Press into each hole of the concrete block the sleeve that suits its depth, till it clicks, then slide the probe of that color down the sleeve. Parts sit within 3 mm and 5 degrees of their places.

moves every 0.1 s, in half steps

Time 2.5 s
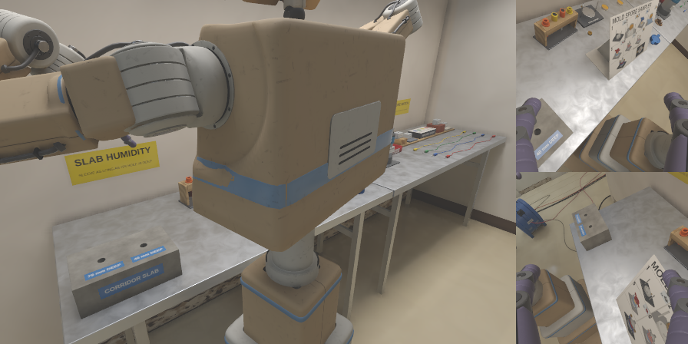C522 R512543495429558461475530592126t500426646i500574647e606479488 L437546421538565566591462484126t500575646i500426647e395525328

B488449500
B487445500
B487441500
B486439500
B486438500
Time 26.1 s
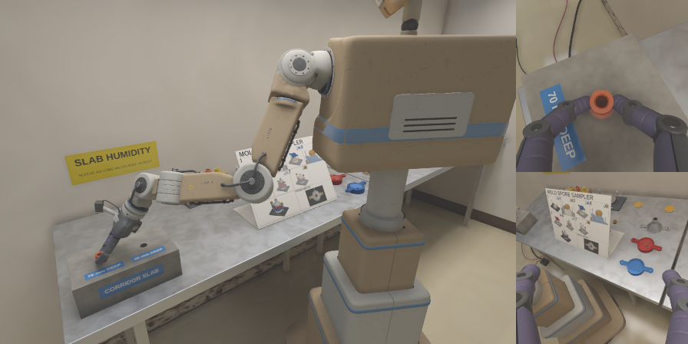C522 R655543524421558518542530586126t500426646i500574647e724479457 L392625407437577485476499597018t500517645i500483646e495574405

L506530500
L509538502
L511546501
L511550501
L496502499499500498500
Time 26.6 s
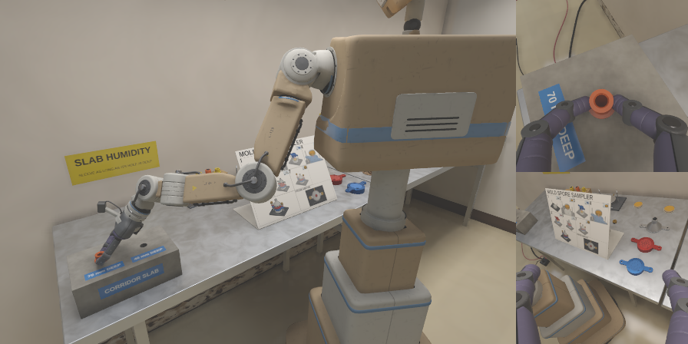C522 R656543524421558518542530586126t500426646i500574647e724479457 L392625407435574485476499597018t500517645i500483645e495574405

L494504500500500500500
hold
hold
hold
hold
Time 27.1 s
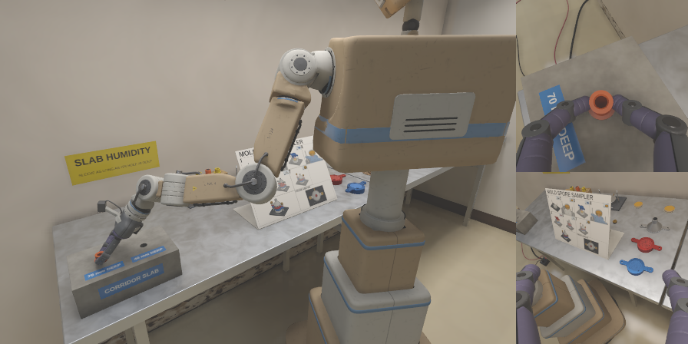C522 R656543524421558518542530586126t500426646i500574647e724479457 L392625407435574484476500597018t500517645i500482646e496575405

L498504499
L500502500
L500500500
L498498501
L498494499
L498492499
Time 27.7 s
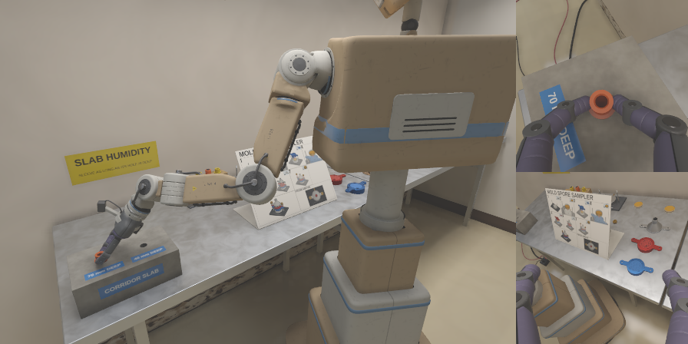C522 R655543524421558518542530586126t500426646i500574647e724479457 L392625407435574484476500597018t500517645i500483646e496575405

L498492501
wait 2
Lt500495498i500508497
Lt500501500i500501500
Lt500502500i500498500
Lt500504500i500496500
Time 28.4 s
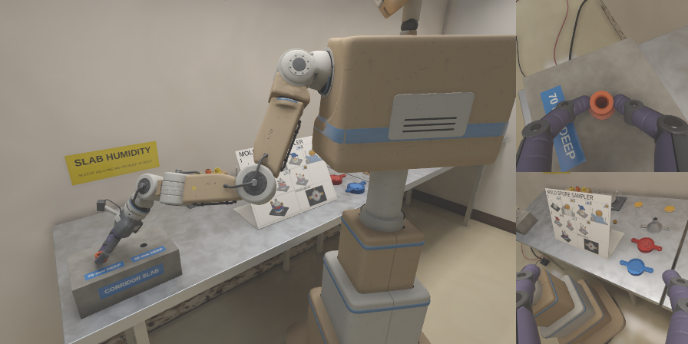C522 R655543524421558518542530586126t500426646i500574647e724479457 L392624407435574484476499597021t500519646i500481647e496575405

Lt500508500i500492500
Lt500507500i500492499
Li500495500
hold
L502486499
